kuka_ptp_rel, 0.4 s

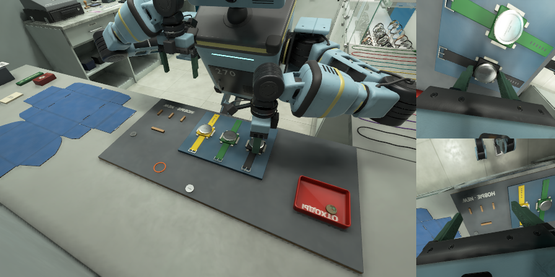R joints 128 31 -57 126 -63 115 -78, 341 -129 180, 0 0 -100, 0 100 0, 110. L joints 121 47 -78 120 -85 100 -5, 441 193 47, 0 0 -100, -98 -20 0, 55. Torso joints 327. Base. Camera 869 262 493, -61 -35 -71, -45 89 -5

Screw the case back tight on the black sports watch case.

R: PTP_REL {A1 0.24, A2 -0.10, A3 0.11, A4 -0.14, A5 0.19, A6 0.11, A7 0.07}
L: PTP_REL {A1 1.27, A2 0.45, A3 -1.11, A4 0.18, A5 0.50, A6 -1.05, A7 45.57}
SET_torso({t1 -1.5})
